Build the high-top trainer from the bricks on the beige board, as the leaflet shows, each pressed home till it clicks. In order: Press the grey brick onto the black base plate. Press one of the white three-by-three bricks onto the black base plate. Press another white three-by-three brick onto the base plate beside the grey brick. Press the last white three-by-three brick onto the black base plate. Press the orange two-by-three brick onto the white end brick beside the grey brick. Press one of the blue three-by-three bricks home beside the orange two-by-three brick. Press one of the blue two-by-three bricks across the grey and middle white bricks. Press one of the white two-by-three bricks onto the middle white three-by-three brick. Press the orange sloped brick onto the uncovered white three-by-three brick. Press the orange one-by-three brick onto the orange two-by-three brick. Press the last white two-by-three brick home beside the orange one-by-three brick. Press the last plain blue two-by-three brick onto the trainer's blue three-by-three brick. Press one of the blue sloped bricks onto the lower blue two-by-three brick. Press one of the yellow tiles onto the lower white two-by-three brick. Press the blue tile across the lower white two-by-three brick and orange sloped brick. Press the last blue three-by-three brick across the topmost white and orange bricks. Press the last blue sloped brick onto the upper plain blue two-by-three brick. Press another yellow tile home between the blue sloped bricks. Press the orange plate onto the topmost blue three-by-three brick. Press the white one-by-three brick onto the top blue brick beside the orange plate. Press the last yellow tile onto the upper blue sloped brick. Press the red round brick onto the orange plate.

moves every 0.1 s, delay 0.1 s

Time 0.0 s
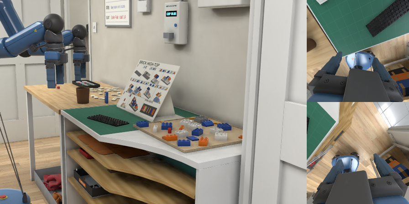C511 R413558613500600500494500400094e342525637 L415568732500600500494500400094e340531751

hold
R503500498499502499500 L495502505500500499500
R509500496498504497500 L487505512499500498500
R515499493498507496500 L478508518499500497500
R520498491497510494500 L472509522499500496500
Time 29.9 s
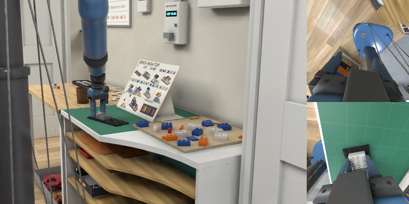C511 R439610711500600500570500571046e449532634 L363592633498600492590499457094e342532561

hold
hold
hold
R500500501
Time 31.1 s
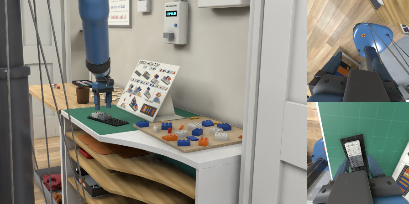C511 R450600706500600501573500569058e455540624 L363592633498600492590498457094e343531561

R559499471500506500500
R560499470499506500500
R560498471499506500500
R560498472500506499500
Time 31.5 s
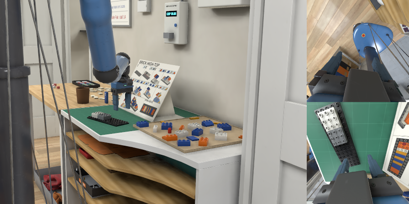C511 R473599695499600501578500563058e462544616 L363592633498600492590499457094e343531561

R560499471499506499500
R560499471499506499500
R560499471500506500500
R560498471500506500500
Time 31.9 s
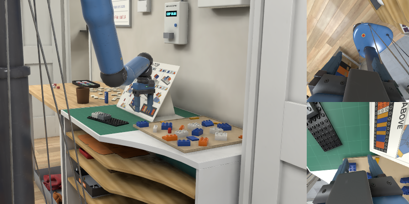C511 R503598681500600500584500554058e473547607 L363592633498600492590498457094e343531561

R560498471499506499500
R559498472499505499500
R559498472500505499500
R558499472500506499500
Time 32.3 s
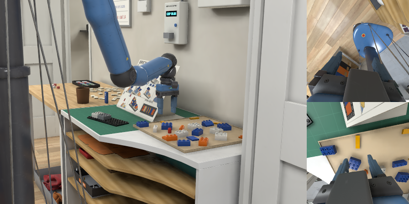C511 R529597669499600500588500547058e482545605 L363592633498600492590499457094e343531561

R552503475500505500500
R543507480500504500500
R529511486499503499500
R517513492499502499500
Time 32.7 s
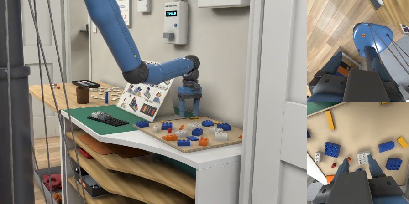C511 R550599659499600500591501541058e492541605 L363592633498600492590499457094e343531561

R507512497
R501508499
R499504500
hold
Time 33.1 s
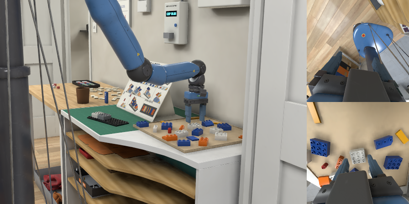C511 R553604658500600499592501540058e493541605 L363592633498600492590499457094e342531561

R500500500
hold
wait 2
R500505500
R501511501501500500500
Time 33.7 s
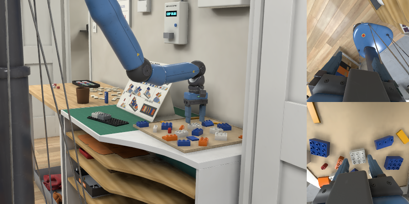C511 R553604658500600500592500540058e493541605 L363592633498600492590499457094e342531561

R501513501
R500511500
R500506500
R499502500
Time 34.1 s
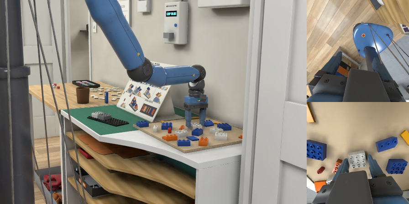C511 R553610658500600500592500540058e494540606 L363592633498600492590499457094e342531561

hold
R500500500500500500460
R500500500500500500460
R500500500500500500460
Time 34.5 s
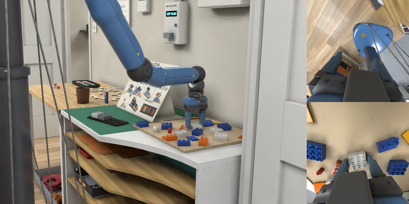C511 R553610658500600500592500540058e494540606 L363592633498600492590499457094e342531561

R500499499500500500460
R500499499500500500490
R500500500500500500490
R500500500500500500490
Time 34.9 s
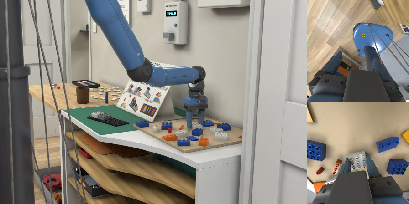C511 R553610658500600500592500540046e494541606 L363592633498600492590499457094e342531561

R500497500
R500493500
R500488500
R500484500
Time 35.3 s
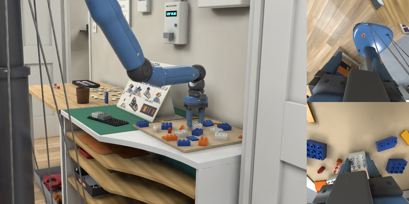C511 R553608658500600500592500540046e494541605 L363592633498600492590499457094e342531561

R500482500
R500482500
R500486500
R500491500
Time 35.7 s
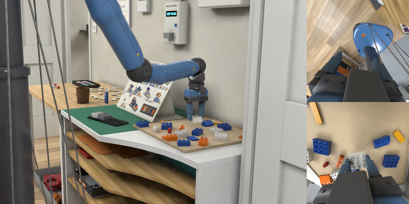C511 R553600658500600501592500540046e493541605 L363592633498600492590499457094e342531561

hold
hold
hold
R493499503500499500500
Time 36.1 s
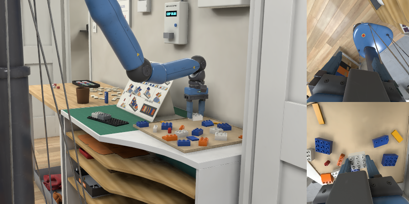C511 R553599658500600500592500540046e493541605 L363592633498600492590499457094e342531561

R483499507500498500500
R469500512500497500500
R456499516500495500500
R444499521500493500500
